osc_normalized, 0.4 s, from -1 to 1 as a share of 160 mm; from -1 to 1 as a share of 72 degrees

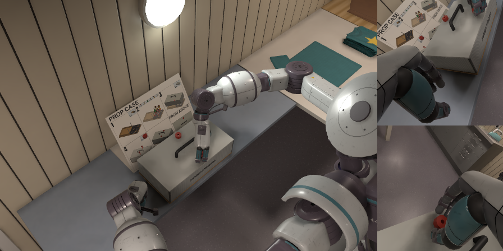R 618 133 935, 0 2 -100, -65 76 2, 31, tips 21 32 153, 30 84 154, 5 84 154. L 590 492 970, 1 0 -100, -71 70 -1, 34, tips 21 -31 154, 30 -85 155, 6 -86 155. Base. Camera -3 802 2230, 46 -44 -77, -68 -73 0

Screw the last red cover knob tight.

[-0.003, 0.000, 0.000, 0.001, -0.001, -0.040, 0.60, 0.001, 0.034, 0.000, 0.000, -0.025, 0.000, 0.000, -0.025, 0.000, 0.000, 0.000, 0.000, 0.000, 0.000, 0.000, 0.43, 0.000, 0.000, 0.000, 0.000, 0.000, 0.000, 0.000, 0.000, 0.000, 0.000, 0.000, 0.000]
